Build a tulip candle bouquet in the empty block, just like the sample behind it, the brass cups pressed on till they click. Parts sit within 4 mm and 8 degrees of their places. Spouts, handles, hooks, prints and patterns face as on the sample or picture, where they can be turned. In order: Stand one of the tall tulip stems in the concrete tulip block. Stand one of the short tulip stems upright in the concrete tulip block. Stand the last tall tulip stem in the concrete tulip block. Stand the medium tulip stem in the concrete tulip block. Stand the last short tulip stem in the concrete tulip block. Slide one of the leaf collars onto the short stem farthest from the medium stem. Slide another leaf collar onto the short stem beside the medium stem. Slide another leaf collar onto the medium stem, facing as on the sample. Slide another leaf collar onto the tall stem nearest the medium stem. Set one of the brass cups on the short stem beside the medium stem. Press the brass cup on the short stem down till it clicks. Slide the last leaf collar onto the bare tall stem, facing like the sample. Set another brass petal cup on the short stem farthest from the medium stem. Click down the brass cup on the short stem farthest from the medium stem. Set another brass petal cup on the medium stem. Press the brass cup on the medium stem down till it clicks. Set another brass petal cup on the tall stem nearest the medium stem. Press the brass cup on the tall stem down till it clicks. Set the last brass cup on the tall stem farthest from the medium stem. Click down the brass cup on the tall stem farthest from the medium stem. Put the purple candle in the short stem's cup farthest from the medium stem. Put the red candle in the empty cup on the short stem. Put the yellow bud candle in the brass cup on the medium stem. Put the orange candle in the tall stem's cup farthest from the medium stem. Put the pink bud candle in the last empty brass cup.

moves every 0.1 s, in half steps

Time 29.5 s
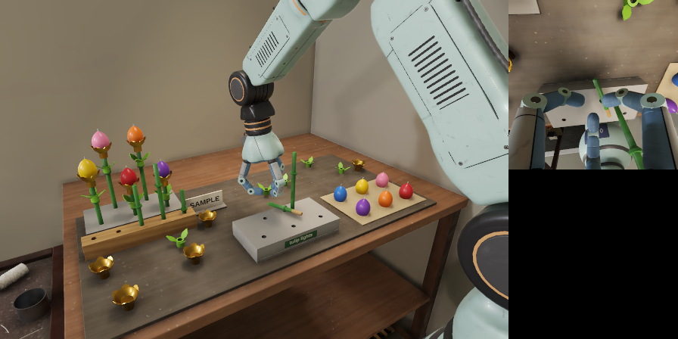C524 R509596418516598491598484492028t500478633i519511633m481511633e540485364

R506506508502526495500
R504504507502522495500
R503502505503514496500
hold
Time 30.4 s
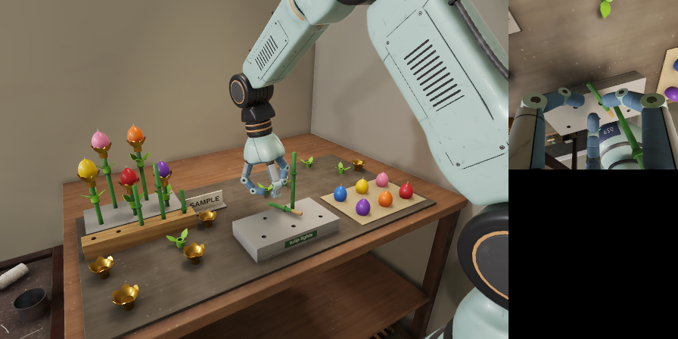C524 R510598419517598491595481477028t500478633i519511633m481511633e539487366

R507538496504496503500
R507536496
R505528497500498500500
R504518498
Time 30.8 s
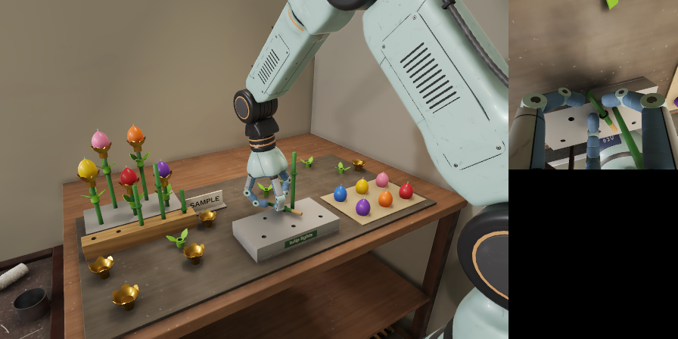C524 R512606418517598493596482479028t500478633i519511633m481511633e538488367

R502508499
R500504500
hold
hold
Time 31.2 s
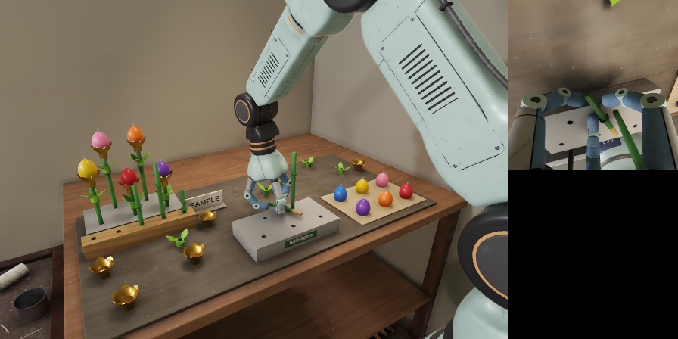C524 R512607418517598493596482479028t500478633i519511633m481511633e538489368

Rt500505500i496497500m504497500
hold
Ri496497500m505497500
Rt500504500i495497500m505497500
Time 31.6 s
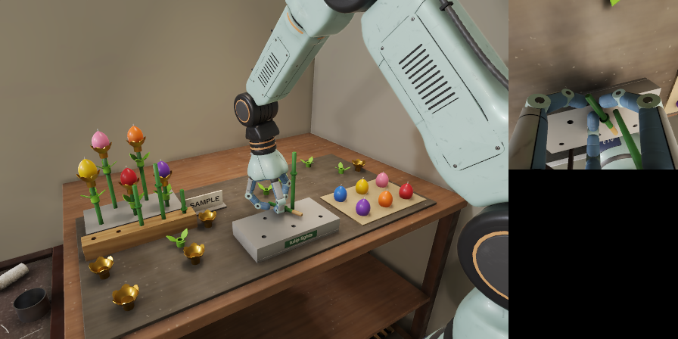C524 R512607418517598493596482479020t500482633i516509633m484509633e538489368

Rt500504500i495498500m505497500
Rt500504500i495498500m505497500
Rt500499500i500500499m505497500
Rm505497500
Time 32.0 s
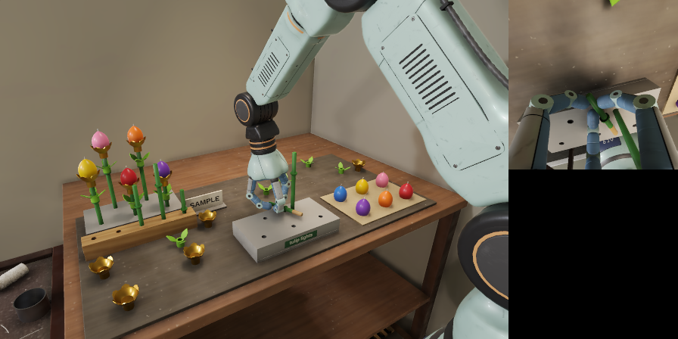C524 R512606418517598493596482479014t500485633i513508634m488507633e538489368

Rm505497499
Rt500501499i498499499m502499499
Rt500504498i495497497m504498497
Rt500505498i494497497m504498497
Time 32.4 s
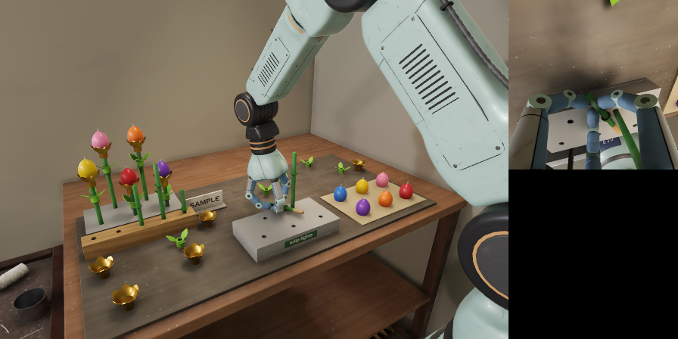C524 R512607418516598493596482479012t500485632i514508633m490506633e538489368

Rm504498497
R500500500
hold
hold
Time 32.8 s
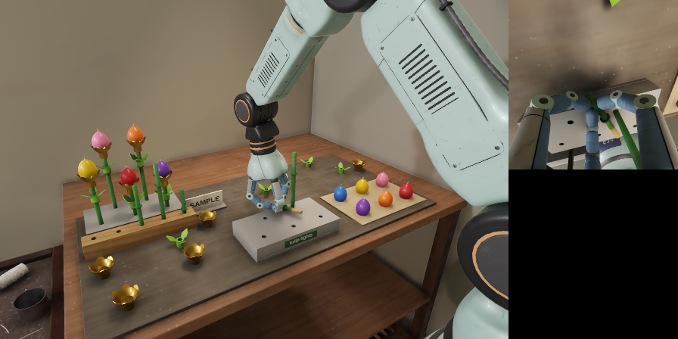C524 R512607418517598493596482479009t500488631i513507632m491504631e538489368

R500496500t500502498i493496496m505499497
R498490501t500503498
R498488501i492495495m506498496
R498488501
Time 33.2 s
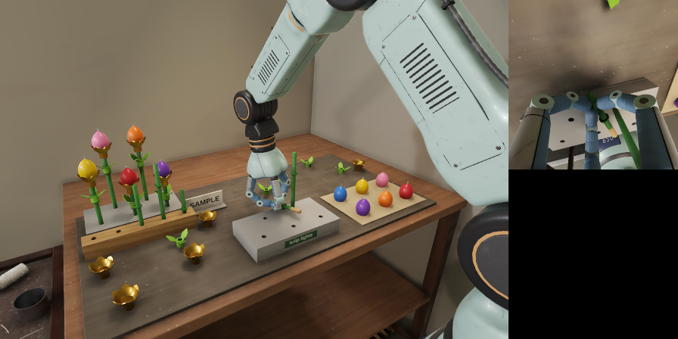C524 R512605418517598493596482479007t500488631i512507632m491502631e539488367

R498492501
hold
hold
R497480499t500504498i492495495m507501497
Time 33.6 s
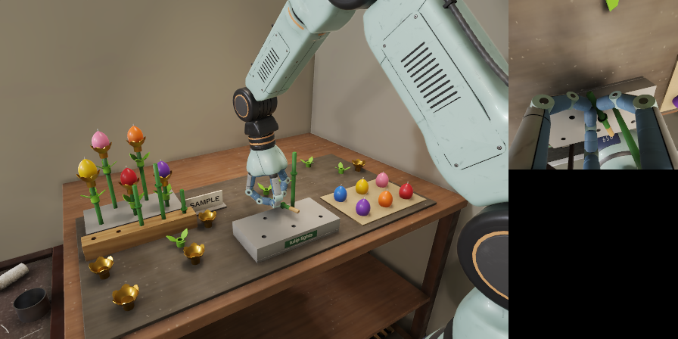C524 R511604418516598493596482479007t500488631i512507632m491500630e539488367

R495458498m507501496
R491438496i491494495
R490426494m507501496
R493416495
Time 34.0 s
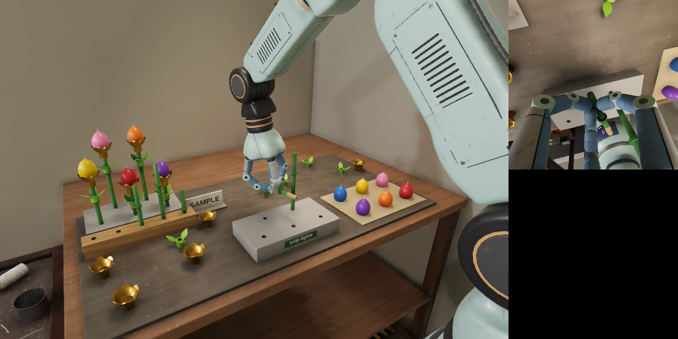C524 R510594418516598493596483479006t500489631i511508632m492500630e542484362

R495414494m508501496
R501412493
R508416489499498503500
R517424489499494512500
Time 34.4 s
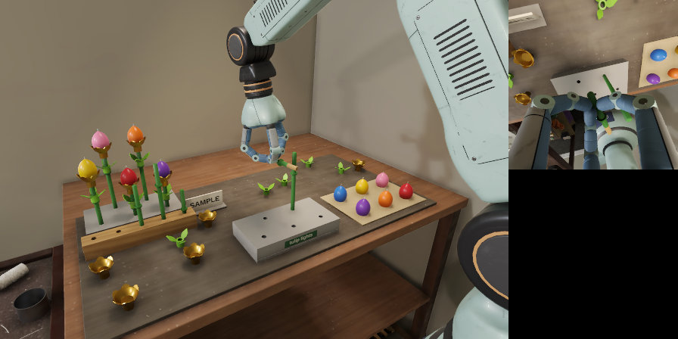C524 R510575416516598493596483479006t500489631i511508632m492500631e547478354

R523436488500490522500
R523454488501488529500
R522472491501486531500t500504497i493493494m508502495
R520482494502486533500
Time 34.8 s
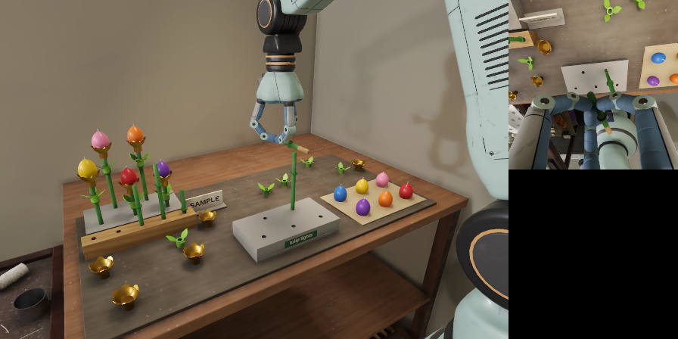C524 R514562413496600495599504488006t500489631i511508632m492500631e556472345

R520488494503486532500
R520492494505486531500
R520494494506486533500
R520496494508486532500
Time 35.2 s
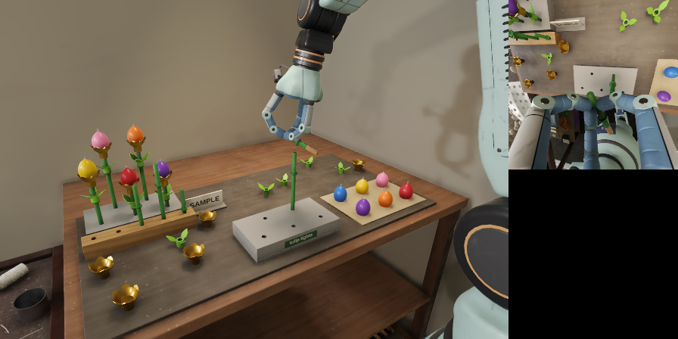C524 R518560412472596497596528500006t500489631i511507631m492500631e562469337

R518498495508488532500
R518500495508488532500
R518502495511486533500
R518504495511486533500
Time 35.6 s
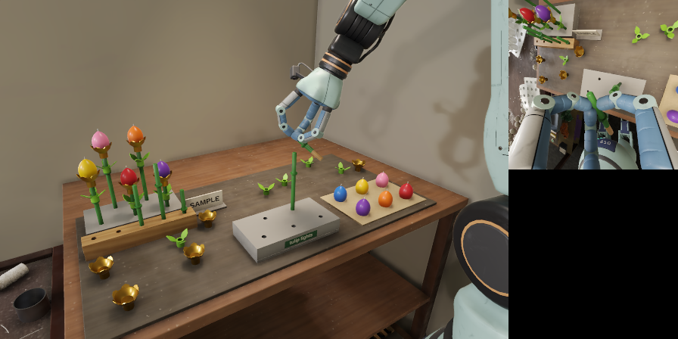C524 R521559411449586499586551511006t500489631i511507631m492500630e564468334

R518506495512488532500i493493495m508503495
R518508495512488532500
R518508495512490532500
R516510496512490532500
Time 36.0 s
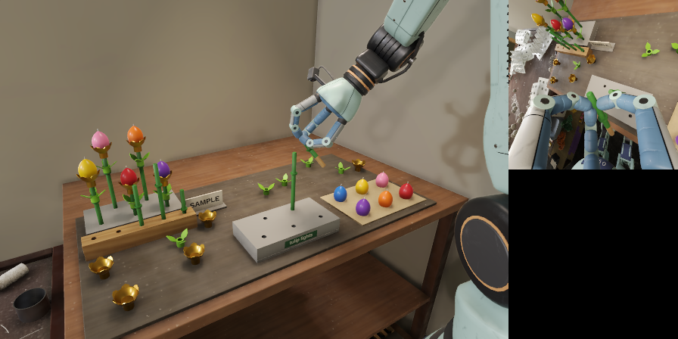C524 R524560410430571502570568523006t500489631i512507631m492500630e565468336

R516510496514490531500
R518512495515490533500
R518514495517492532500
R518516495517492532500
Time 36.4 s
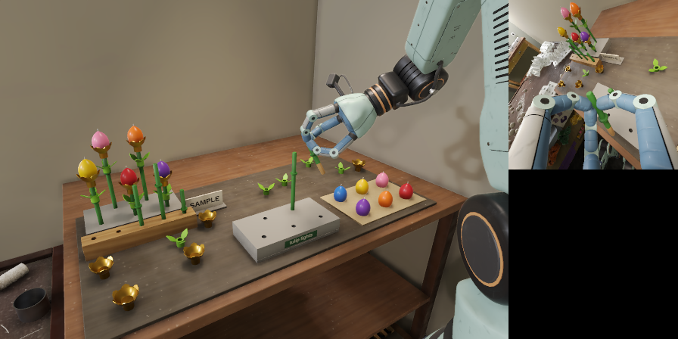C524 R528562409415552503550579536006t500489631i512507631m492500630e567470345

R516516496517494532500
R516520496517494532500
R518522495517494532500
R520526494517496532500i493493496m508504496
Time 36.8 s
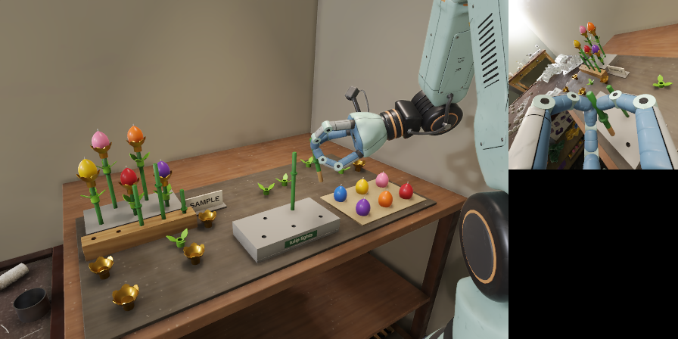C524 R531566408405530504528583548006t500489631i512507632m492500630e572475360

R520530496517498532500
R520542494514498527500
R520554494513498520500i490495495m507500496
R514550497508500511500
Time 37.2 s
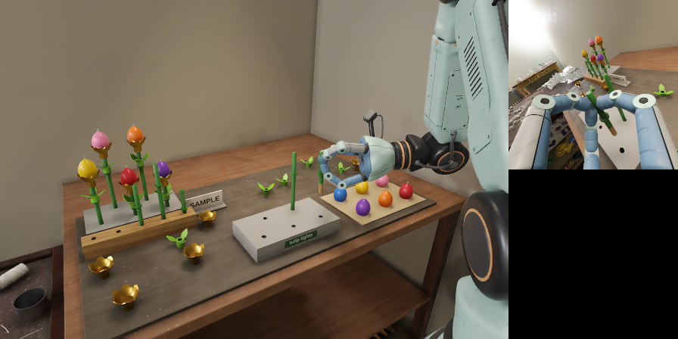C524 R536574407401509505511581558006t500489631i512507632m492501631e580487379

R508536498502500504500
R501520497
hold
R500500500i493493494
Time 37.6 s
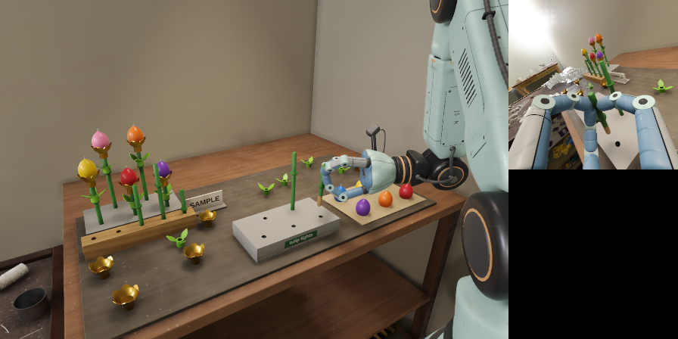C524 R536579406400507506509580559005t500490631i511508632m492500631e582492384

hold
hold
hold
R501512502509500491500
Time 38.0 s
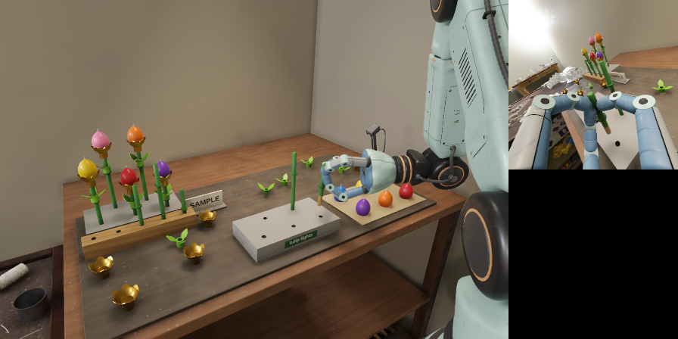C524 R537579406400508506510580559005t500490631i511508632m492500630e582491384

R501524502516500483500
R500524500511500487500
R499520498
R500516500i493492495m508502496
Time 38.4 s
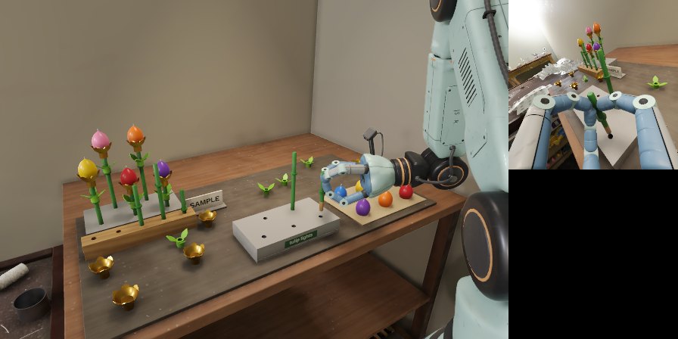C524 R537584407401515506516575565005t500489631i511508632m492500630e581492384

R500512500
R500506500
hold
hold
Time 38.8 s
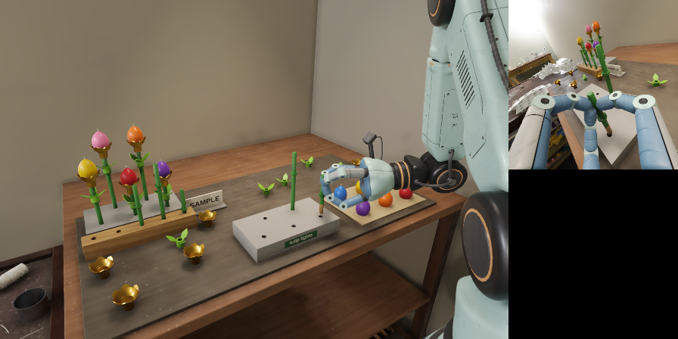C524 R537586407401515506516575565005t500489631i511507632m492500631e582493385

R500502500498500501500
R500504500496500502500
R500506500496500502500
R500506500
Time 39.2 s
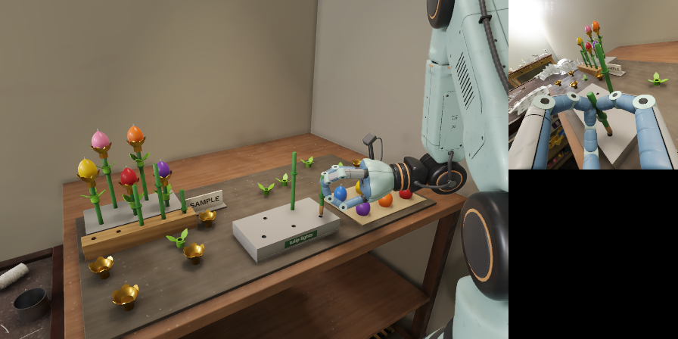C524 R537586407401515506515576563005t500489631i511507632m492500631e582494386

R500506500
R500506500
R500506500
R500506500i494492495m508503495
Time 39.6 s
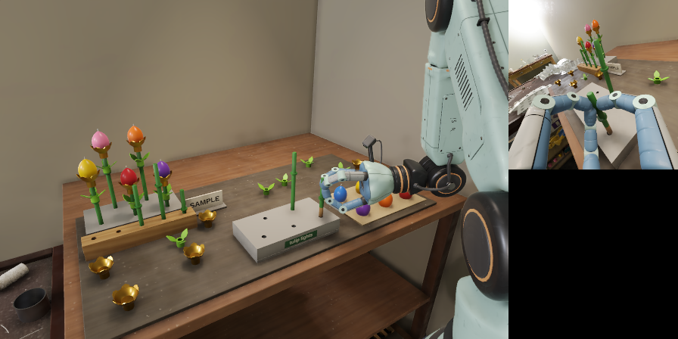C524 R537588407401514506515576563005t500489631i511507632m492500631e582495387

hold
hold
hold
R500510500
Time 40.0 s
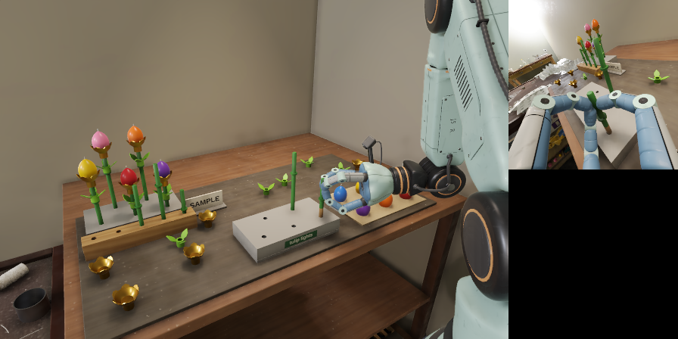C524 R537588407401514506515576563006t500489631i512506632m492500630e582495388

R500518500
R500520500
R502520499
R502518499
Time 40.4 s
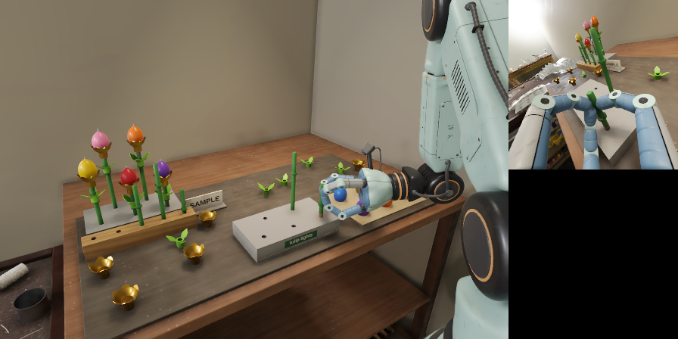C524 R537592406401514506515576563006t500489631i512506632m492500630e583499391

R500514500
R498508501
hold
hold
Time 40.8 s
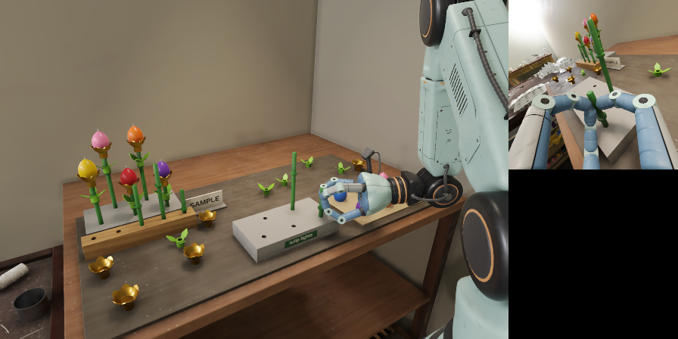C524 R537594407401514506515576563006t500489631i512506632m492500630e583501392

hold
Rt500502499i496496498m504501498
Rt500499500i499500500m500499500
Rt500498500i502501500m498501500
Rt500496500i504502500m496502500
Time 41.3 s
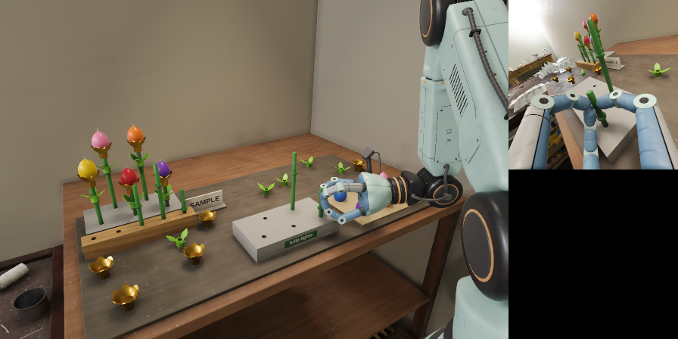C524 R537594407401514506515576563008t500488631i513507632m491500631e583501392

Rt500490500i509505500m489508501
Rt500487501i511507500m487511501
Ri507505500m490510501
Rm494507501
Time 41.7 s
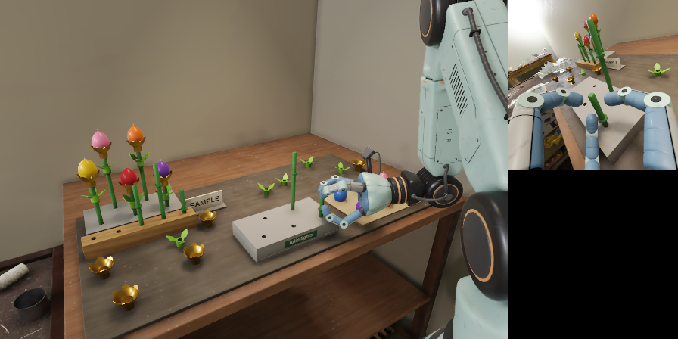C524 R537594407401514506515576563033t500475632i523513632m479510631e583500392

hold
Rm498503501
Rm498504501
Rm497504502
R506500499m497504502
R515498499m496504502
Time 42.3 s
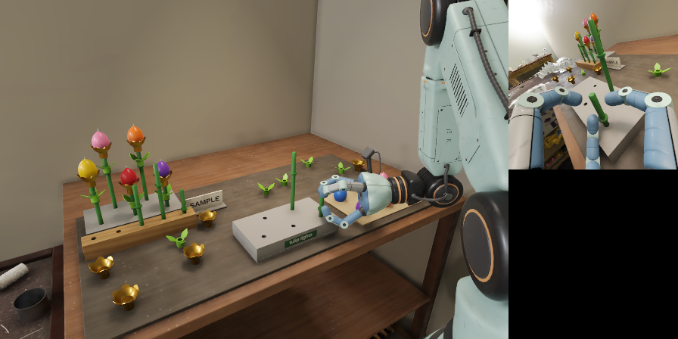C524 R537594406401515506515576563036t500474632i523513632m478512632e584500392

R527498499m497504501
R535496497m499501500
R538488498m501499499
R537478497503498496500
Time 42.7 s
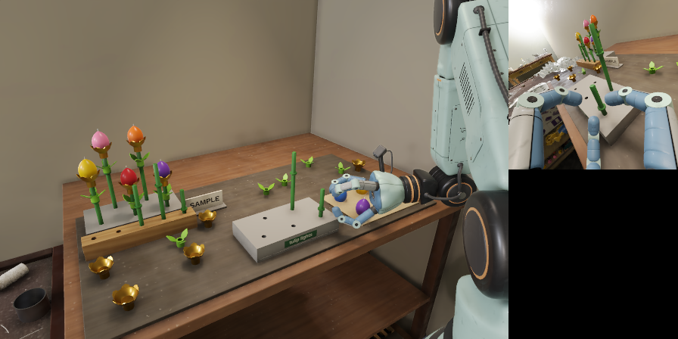C524 R544593406401514506515576563038t500474632i523513632m476515633e589499391

R527472495509498491500
R512468496518496482500m501499500
R496470497523494474500t500492503i510506507m490505507
R489472497524492472500t500488507
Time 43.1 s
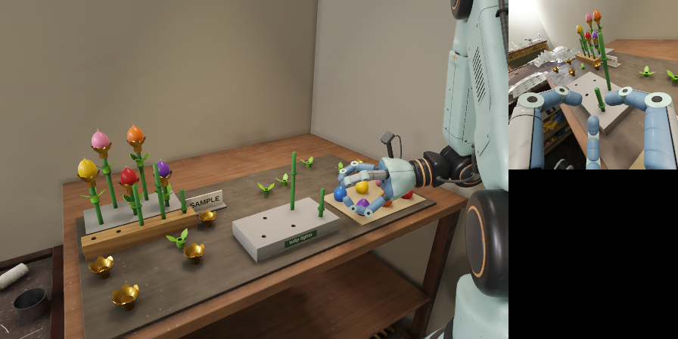C524 R547587405404526506522566572040t500473633i524514633m476514634e586489380

R487474498524492472500
R487476498524490472500
R485478497522488473500
R484478499522488473500
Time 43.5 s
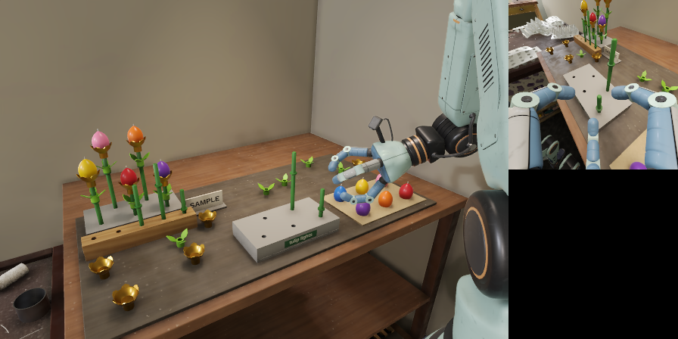C524 R544582404411545505529547584059t500462639i533519639m467519639e577478365

R484478499522488473500
R485478497520486474500
R483480498520484474500
R484480499520484474500
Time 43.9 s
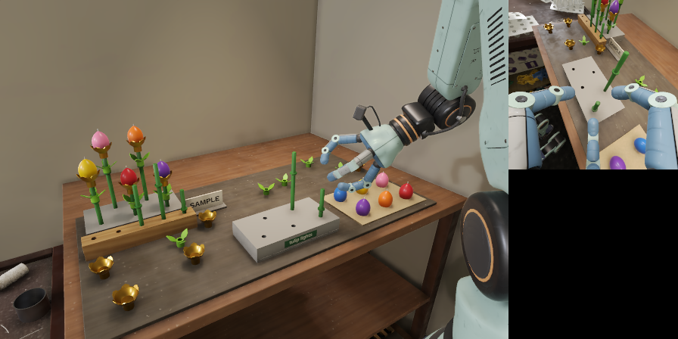C524 R541578404422562505527527593060t500462639i533519639m467519639e570471351

R484480499517482473500
R481480499517482473500
R481480499517482473500
R481480499516480474500
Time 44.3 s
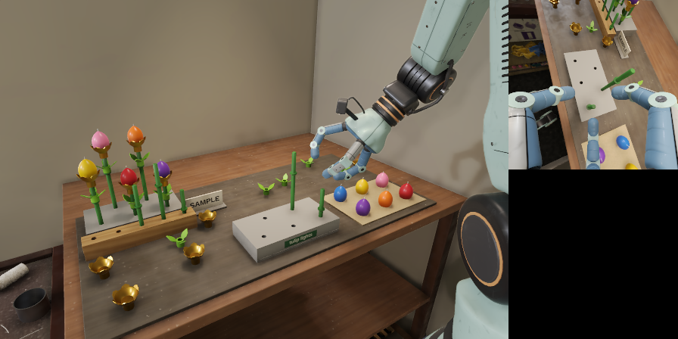C524 R538574404435576505518509598060t500462639i533519639m467519639e565468337

R481480499515478472500
R481480499513478473500
R479480500511478474500
R478482498511476474500
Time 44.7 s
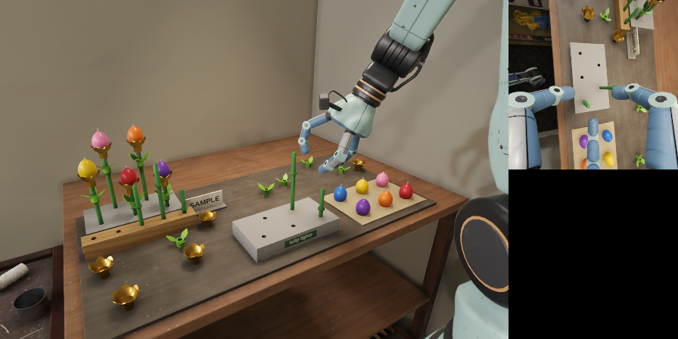C524 R534570404452588504502497600060t500462639i533519639m467519639e565467329

R478482498511476474500
R478482498508476473500
R478480500507476474500
R477480499507474474500
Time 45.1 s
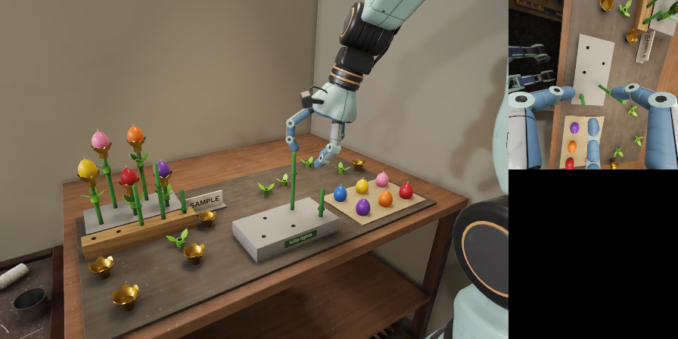C524 R530566403470595503482491598060t500462639i533519639m467519639e566467326

R477482499504474473500
R474482498504474473500
R472480499503476476500
R472478499501476477500
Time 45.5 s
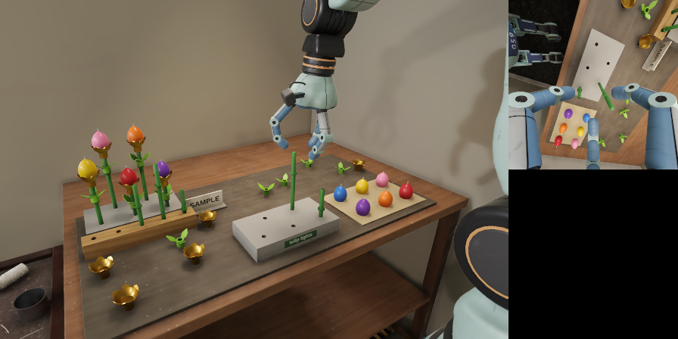C524 R525562403489599502462494592060t500462639i533519639m467519639e565467328

R472482499499480480500
R472484499500488487500
R478488498499494494500
hold
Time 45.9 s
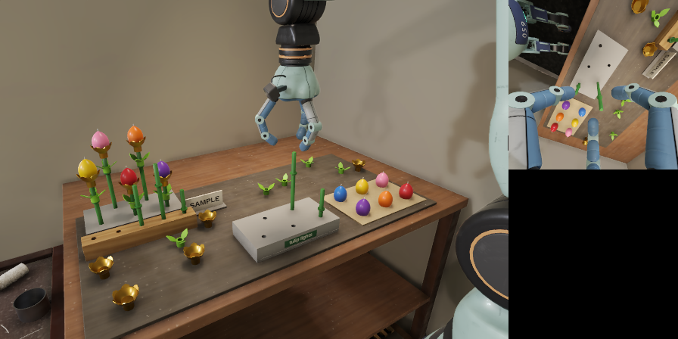C524 R519558403500600501452499588060t500462639i533519639m467519639e563468332

hold
hold
hold
Ri500500501
Rt500494504i505503504m495503504
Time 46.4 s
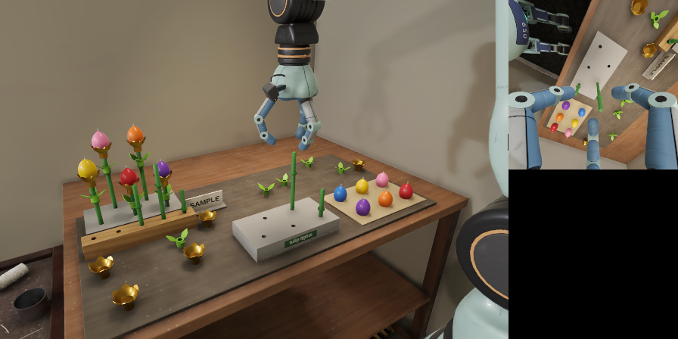C524 R519558402500600501452499588060t500462639i533519640m467519639e563468332

Rt500480508i517510508m483510508
Rt500467508i529517508m471517508
Rt500466504i532518504m470517504
Ri523513499m477513499
